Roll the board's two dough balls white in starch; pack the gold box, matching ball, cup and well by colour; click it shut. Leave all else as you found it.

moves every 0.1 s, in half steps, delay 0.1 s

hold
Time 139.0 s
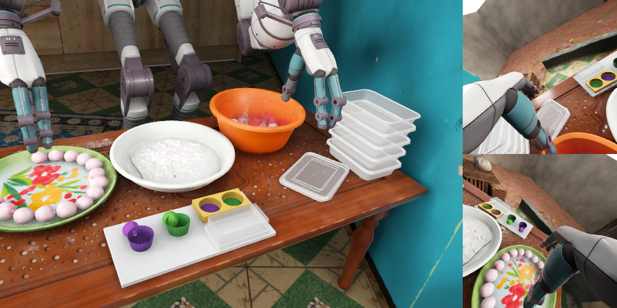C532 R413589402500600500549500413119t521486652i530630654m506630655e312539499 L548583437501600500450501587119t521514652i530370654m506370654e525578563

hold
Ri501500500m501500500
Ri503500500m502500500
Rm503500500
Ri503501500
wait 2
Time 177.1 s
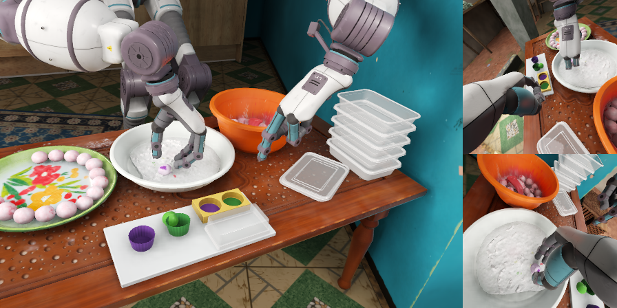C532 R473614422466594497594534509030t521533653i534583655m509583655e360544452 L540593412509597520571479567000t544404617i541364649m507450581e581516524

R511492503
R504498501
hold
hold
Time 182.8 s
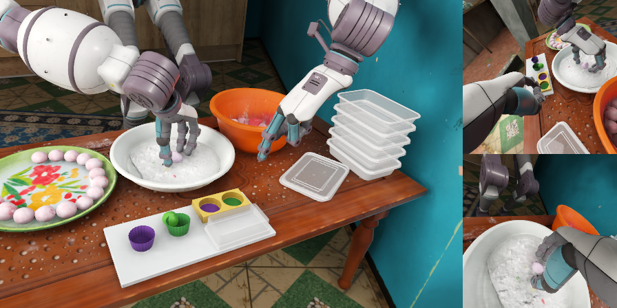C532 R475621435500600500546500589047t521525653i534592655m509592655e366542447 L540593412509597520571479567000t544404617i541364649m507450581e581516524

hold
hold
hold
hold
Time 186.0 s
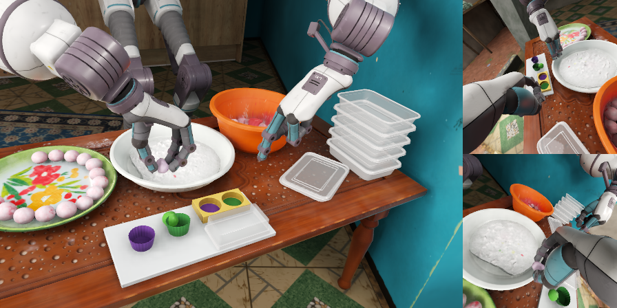C532 R472606400500600501588500547018t521538652i533576654m509576654e359534444 L540593412509597520571479567000t544404617i541364649m507450581e581516524

R492504410497536500500e511492488
R493504411499536499500e512492487
R493502414499538499500
R495504424499538501500
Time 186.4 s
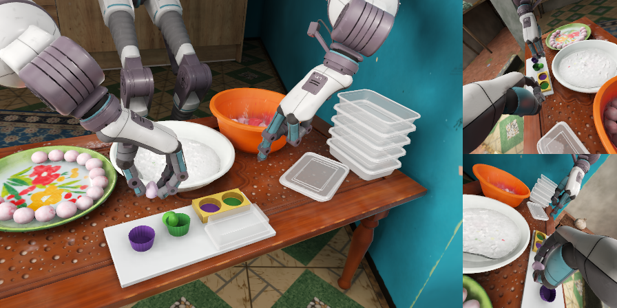C532 R471607380500600501598500521018t521538652i533576654m509576654e362533442 L540593412509597520571479567000t544404617i541364649m507450581e581516524

R497502434497536500500
R497502448497534500500
R496502460497532500500
R499500477497522500500
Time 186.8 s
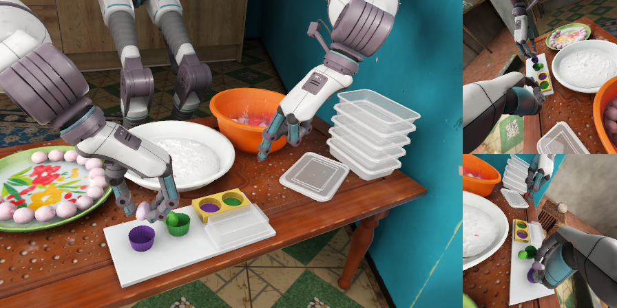C532 R469607367500600501600500494018t521538652i533576654m509576654e364533441 L540593412509597520571479567000t544404617i541364649m507450581e581516524

R500502492499510499500
hold
hold
R500500500499500501500
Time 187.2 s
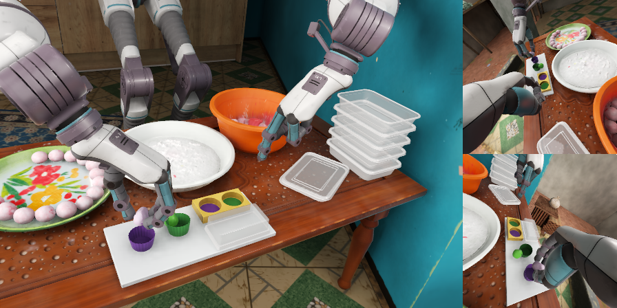C532 R469608365501600501599500487018t521538652i533576654m509576654e364533442 L540593412509597520571479567000t544404617i541364649m507450581e581516524

hold
hold
R500514497
R500528497
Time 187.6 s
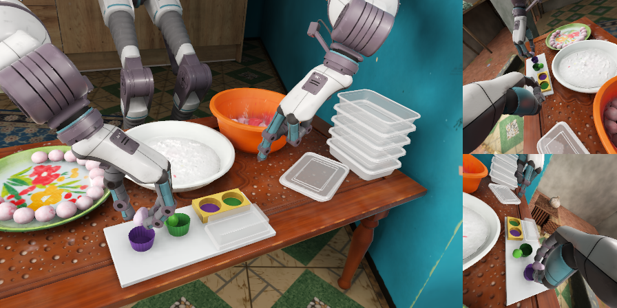C532 R469608365500600500599500487018t521538652i533576654m509576654e364533442 L540593412509597520571479567000t544404617i541364649m507450581e581516524

R499534499
R499528499
R500518500
hold
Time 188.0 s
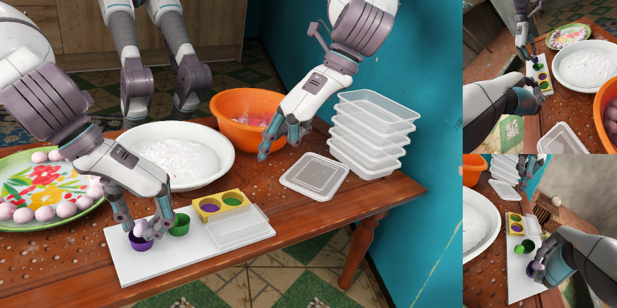C532 R469614365500600500599500487018t521538652i533576654m509576654e366535442 L540593412509597520571479567000t544404617i541364649m507450581e581516524

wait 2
Ri500501500m500501500
Rt500497500i500504500m500504500
Rt500493501i500508501m500508501
Rt500492501i500508501m500509501
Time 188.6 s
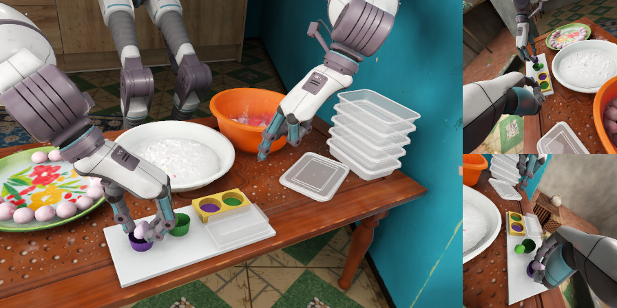C532 R469614365500600500599500487022t521537652i533579654m509579654e366536443 L540593412509597520571479567000t544404617i541364649m507450581e581516524

Rm500506500
hold
hold
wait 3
R500490500499490499500t500498500i500503500m500502500
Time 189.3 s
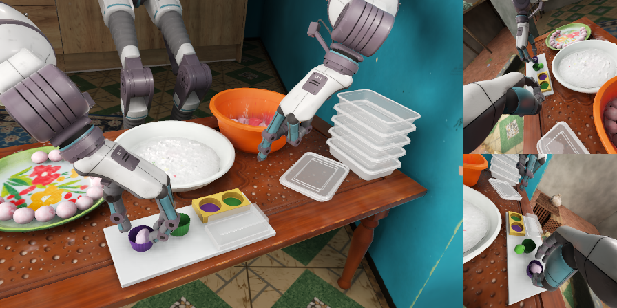C532 R469614365500600500599500487036t521530653i533585655m509586654e366536443 L540593412509597520571479567000t544404617i541364649m507450581e581516524

R500480503497480497500t500497500i500504500m500503500 L497500497
R503476508496472499500 L487502482499506499500
R508478515496466499500 L472506465498512496500
R513482521496462499500 L462510450500512494500
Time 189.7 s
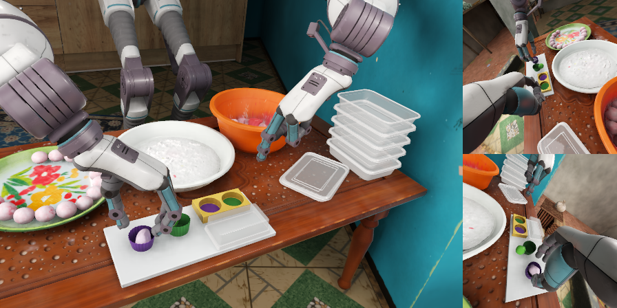C532 R469611365501600498600499500041t521528653i533589655m509589654e366535442 L539593410510598520572479566000t544404617i541364649m507450581e580516522

R515490525496462499500e517492488 L457510443500512494500
R518496528496462499500e518494490 L456508442498514496500
R518498528494462497500e520498491 L456508442497514494500
R516498529496462496500 L456512445497512494500
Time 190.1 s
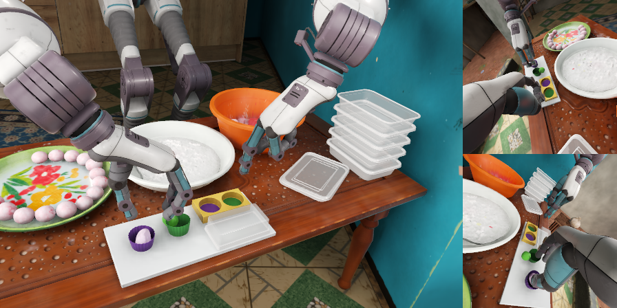C532 R473609370503600494596498528042t521527653i533589655m509589654e369534440 L531595399515597519578477559000t544404617i541364649m507450581e569516509

R516498529496462499500 L455512443497512494500
R516500529496462499500 L453512445498514496500
R515500525496462499500 L450514448498514496500e425488443
R510504521496462499500 L448520456497514494500e428490451
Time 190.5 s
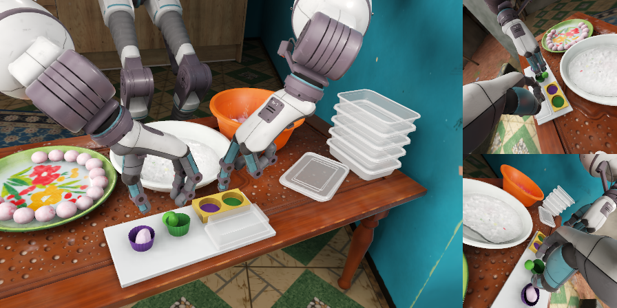C532 R477608377508599491584498554042t521527653i533589655m509589654e374534439 L521597387520597516582475551000t544404617i541364649m507450581e553516496

R510506518496464499500 L445522465497512494500
R507510513496470499500 L450522475497510497500
R502512504497478500500 L457522481497506497500
R501508501500486500500 L467518488
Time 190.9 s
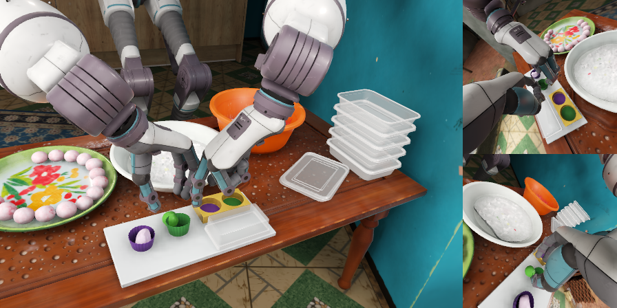C532 R479610381512599490567499574042t521527653i533589655m509589654e379534437 L510602379523596513586473544000t544404617i541364649m507450581e538514486

R503504500500494500500 L474514492499502499500
L487508496
L494502497
hold
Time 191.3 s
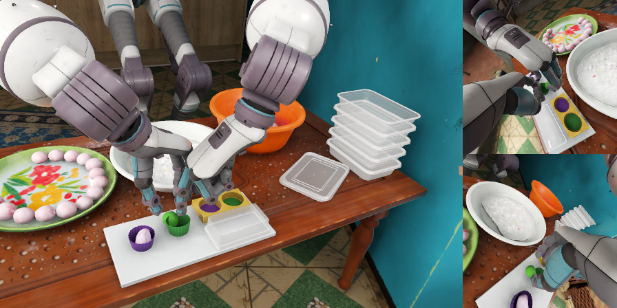C532 R479611381513599490562500578042t521527653i533589655m509589654e381534437 L505605377525596512586472543000t544404617i541364649m507450581e532515484

hold
hold
R500502500t500499500m500501500 L500502500
R499508499 L500508500
R499512499 L500512500
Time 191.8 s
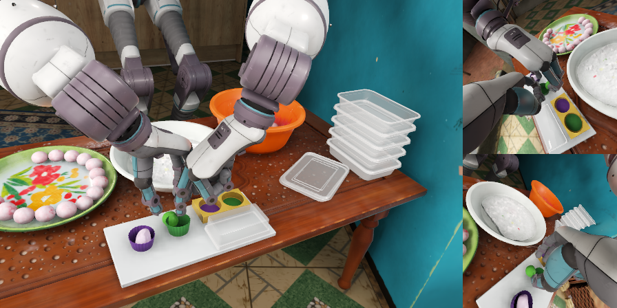C532 R479611381512599490562500578042t521527653i533589655m509589654e381534437 L505605377525596512586473543000t544404617i541364649m507450581e531515484

R499512499 L500512500
R499510499 L500508500
R499510499 L500510500
R499512499 L500510500
